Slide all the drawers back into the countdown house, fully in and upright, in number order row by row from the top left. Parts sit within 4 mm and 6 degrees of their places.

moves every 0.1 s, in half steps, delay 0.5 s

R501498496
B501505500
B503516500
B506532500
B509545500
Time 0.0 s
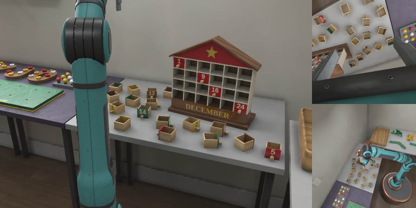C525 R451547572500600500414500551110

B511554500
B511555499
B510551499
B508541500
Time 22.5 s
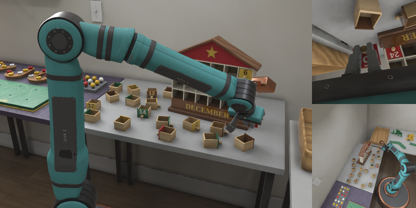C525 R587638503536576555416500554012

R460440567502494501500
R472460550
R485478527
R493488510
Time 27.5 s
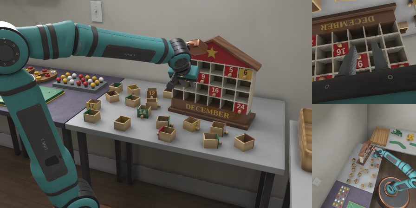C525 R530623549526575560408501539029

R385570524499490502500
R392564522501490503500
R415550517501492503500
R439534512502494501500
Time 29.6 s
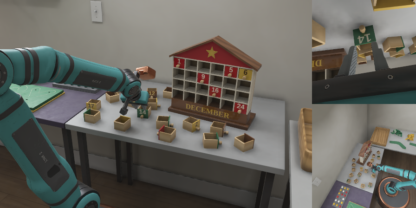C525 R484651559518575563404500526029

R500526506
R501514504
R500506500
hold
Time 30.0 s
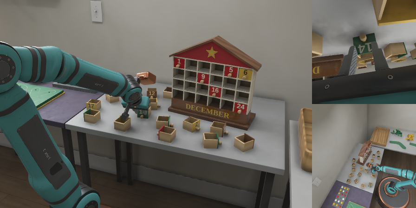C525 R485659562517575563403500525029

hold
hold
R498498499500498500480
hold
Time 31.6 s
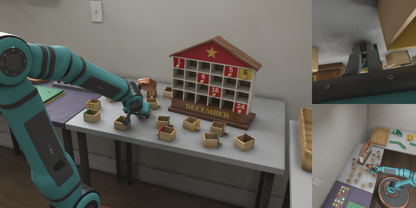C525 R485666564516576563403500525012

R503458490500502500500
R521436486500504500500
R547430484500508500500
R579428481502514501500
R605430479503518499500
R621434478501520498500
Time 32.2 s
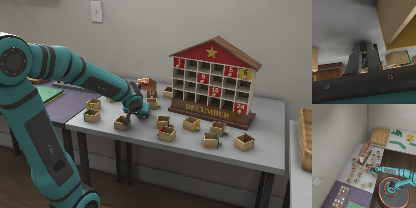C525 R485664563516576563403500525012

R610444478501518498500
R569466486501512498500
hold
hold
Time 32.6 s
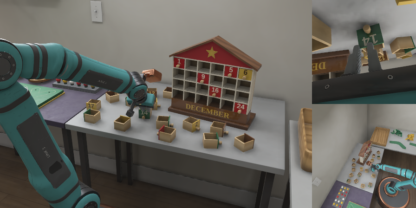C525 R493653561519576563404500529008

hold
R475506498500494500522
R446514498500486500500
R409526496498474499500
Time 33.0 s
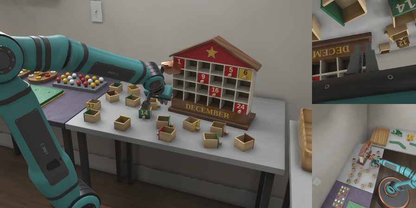C525 R512643557525575561408499539008

R388534496498468499500
R394534496500470500500
R420526495499478502500
R455512496499486502500
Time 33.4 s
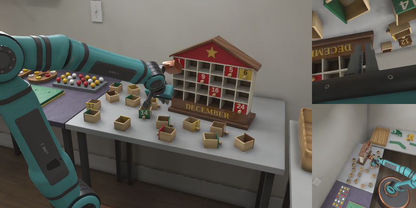C525 R510644557525575561407500537020

hold
hold
R498498499
hold
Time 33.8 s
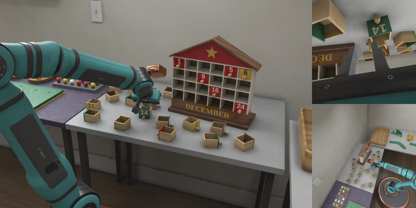C525 R494649557515575564403501522030

R498502499
R498516506
R496534513
R494550519500498500500
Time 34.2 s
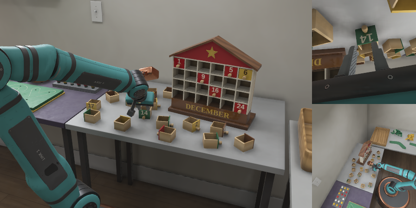C525 R488651557511576564401500516030

R494554519
R497548516
R500540513
R500526506
R499516504
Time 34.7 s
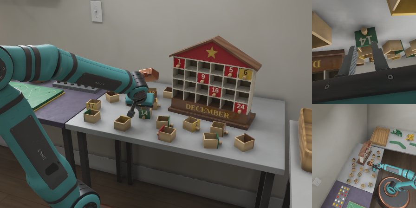C525 R488655558511576564401500516030

hold
hold
hold
R501498498502500501480
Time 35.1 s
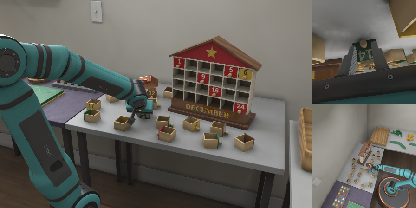C525 R487663561510576565401500515030

hold
hold
hold
hold
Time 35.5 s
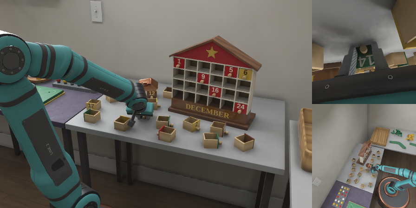C525 R487665562510576565401500516030

R498498499500500500497
R498498499500500500497
R498498499500500500497
R500498500500500500505
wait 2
R499498497
hold
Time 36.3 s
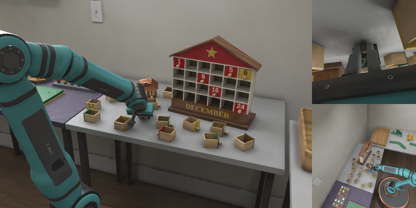C525 R487665562510575565401500516013

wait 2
R499480496
R502460492
R521438488500504500500
R543430484501510498500
R575428482501518498500
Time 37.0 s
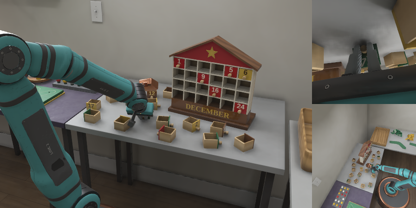C525 R487665562510575565401500516012

R600430482503526499500
R617430481503530499500
R621434482501530498500
R615436482501528498500
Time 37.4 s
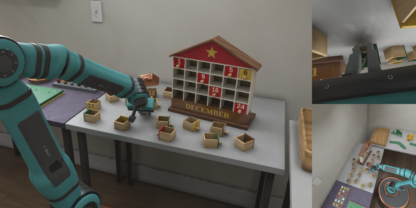C525 R491656560512575565402500518012

R606442483501526498500
R585454485501522498500
R560468490501516498500
R532482493
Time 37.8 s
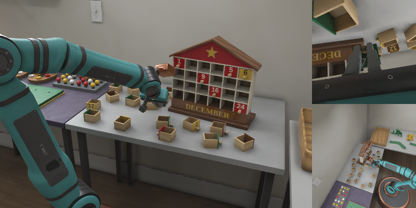C525 R507645557521575563405499532012

hold
hold
hold
hold
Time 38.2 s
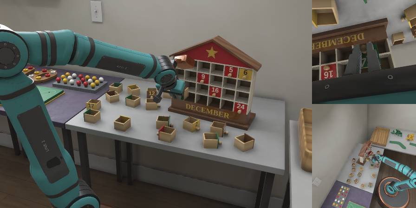C525 R525636554530575559411500546012

hold
hold
R498498499
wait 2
R506498514
R516498530
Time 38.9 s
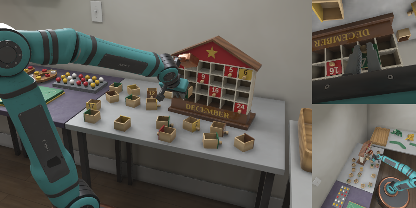C525 R528635554532574559412500548012

R522498543
R523498545503500499500
R523498545512500495500
R522500543520500490500
R521500540528500486500
R519498538528500486500
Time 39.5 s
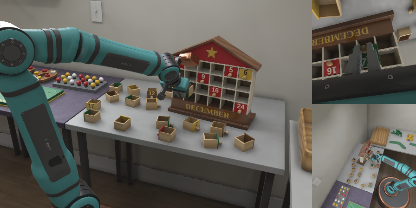C525 R530635559532574559412500548012

R517498531523500486500
R514496523518500489500
R510496516513500492500
R506496513510500495500
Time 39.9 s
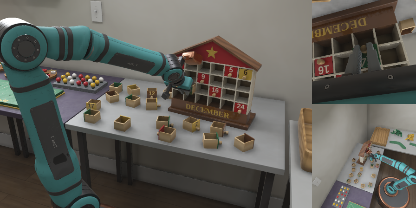C525 R534635566535568564412500548013

R504498508
R501498504503500499517
hold
hold
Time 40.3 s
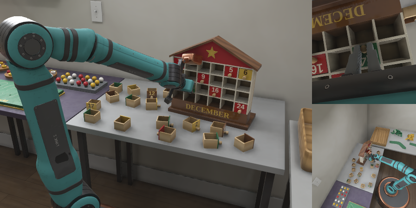C525 R538635572539556573412500548013

hold
hold
hold
R487496481
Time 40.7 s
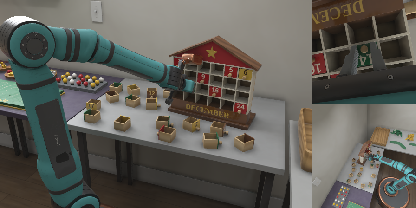C525 R538635573540553575412500548030

R471494466
R445496461499496502500
R422502475497494501500
R398516505495490503500
R379526531492486504500
R370534551492482504500
R369538561491480503500
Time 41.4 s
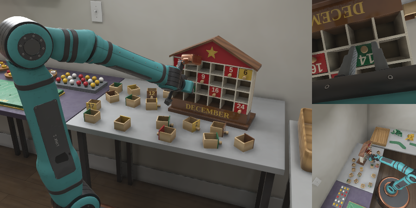C525 R537635571540553575412500548030

R376540572490478505500
R391540585488476505500
R421534603484470505500
R454526618479468506500
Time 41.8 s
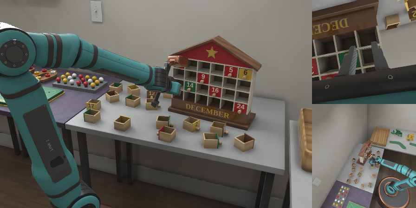C525 R517638571534556575409500541030

R488520624477466505500
R510518619477468505500
R518514596482474505500
R517508566489482503500
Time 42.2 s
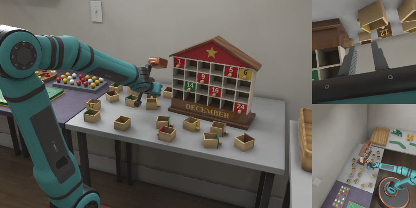C525 R496646585523562575404501529030

R508502534496490501500
hold
R499498502500498500500
hold
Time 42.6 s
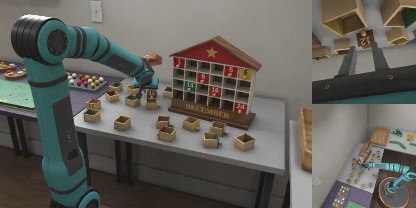C525 R493650607507573568400501509030

hold
R501516504
R499534510500498500500
R499552516
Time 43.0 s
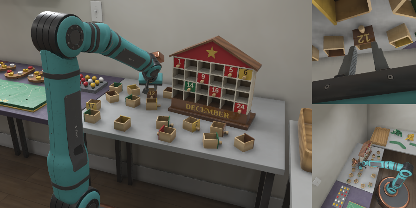C525 R495651613502575566400500503030

R499554516500496500500
R500548513
R499538510
R500526506
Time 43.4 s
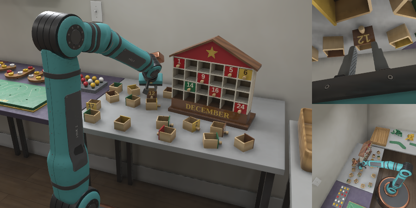C525 R495653614502575566400500502030

R499516504
hold
hold
hold
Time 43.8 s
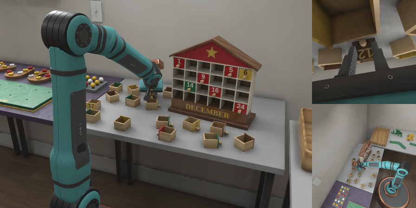C525 R495662617500576566400500500030

R500498500500500500480
hold
hold
hold
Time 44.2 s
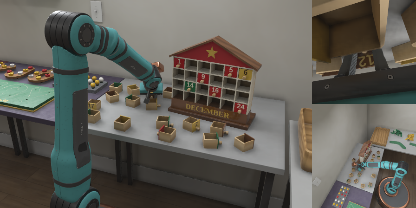C525 R495665618500575566400500500030

hold
R499498497500500500497
R499498497500500500497
R499498497500500500505
hold
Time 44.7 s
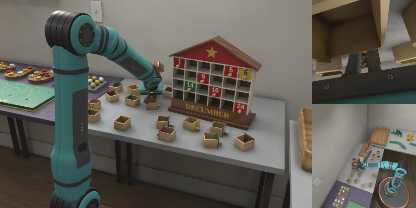C525 R495665618500576566400500500013

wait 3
R498476493
R495454482502502501500
R487430454504506499500
R479422422506510500500
R473424393509512499500
R474432376509514499500
R488444368507516498500
R503452367504516499500
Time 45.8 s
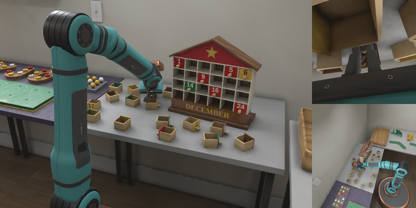C525 R495661616500575566400500501012

R528460366502518501500
R550464371502518501500
R574466379500516500500
R592468391498516499500
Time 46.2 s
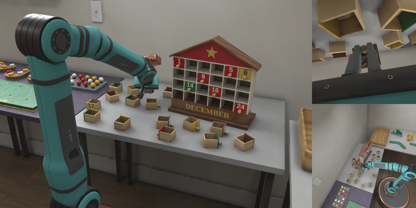C525 R490648597506571570400500509012

R607470402496516499500
R615470411494516500500
R622470415494514500500
R626470421494514500500
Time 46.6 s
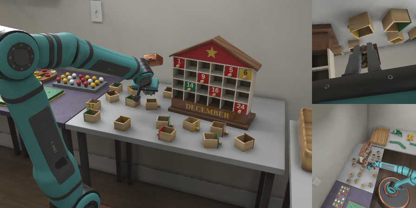C525 R496640573513570570402499519012

R629472424496514501500
R630472428496514501500
R631472431496514501500
R635472434496512499500
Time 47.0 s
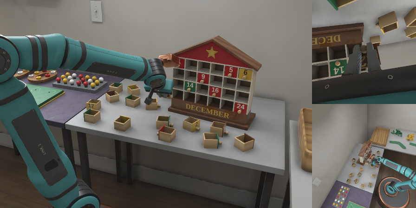C525 R512636557519571568404499527012

R637472441496512501500
R637474445496512501500
R635474453496512501500
R626476460496510499500
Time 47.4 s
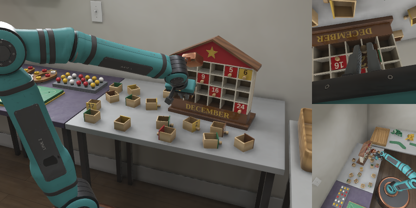C525 R534630543524573565406499535012

R603480472498508499500
R573486481498506499500
R537490491
hold
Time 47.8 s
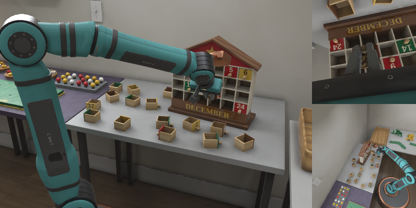C525 R558626532528574561409499542012

R500496500
hold
hold
R506498514
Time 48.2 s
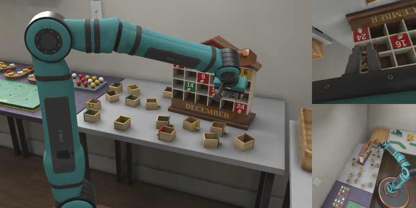C525 R579622526531576558412500547012

R514498530
R522498543
R523498545
R521498545503500499500
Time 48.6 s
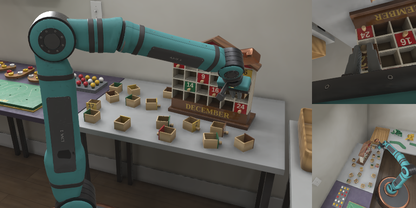C525 R580622526531576558412500548012

R520500544505500497500
R521500540511500493500
R519500538518500491500
R517498533523500488500
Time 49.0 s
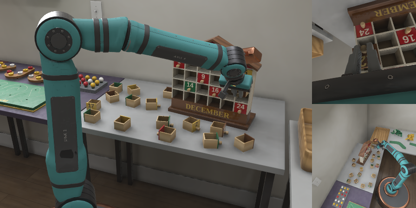C525 R584622532531576557412500547012

R510496526520500490500
R507496519516500490500
R505496512511500493500
R502498507
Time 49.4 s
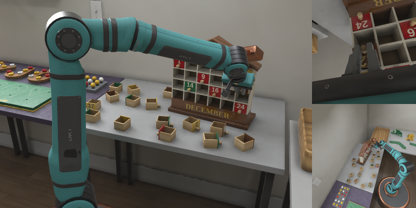C525 R588622539533573560412500548012

R501496504503500499517
hold
hold
hold
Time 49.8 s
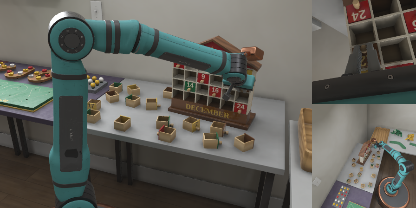C525 R590623544537563569412500547012

hold
hold
hold
hold
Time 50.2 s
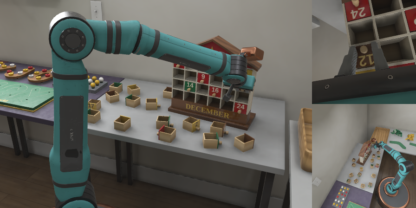C525 R590622545537562569412500547029

R496496499
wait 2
R485494481
R470494461500496500500
R445498449500480500500
R425508453497460501500
R413522470493442502500
R407530487491432501500
R408536500491426501500
R408538506493424502500
